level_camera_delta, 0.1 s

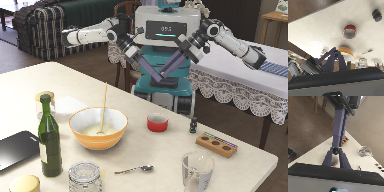R 81 542 1292, 72 63 -31, -12 -33 -94, 24. L 101 518 1297, -69 71 -15, 53 35 -77, 15. Base. Camera 749, 2 44 90, 100 -4 0

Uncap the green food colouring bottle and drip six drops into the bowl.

R500500500500500500496 L500500500503497501495 B500500500
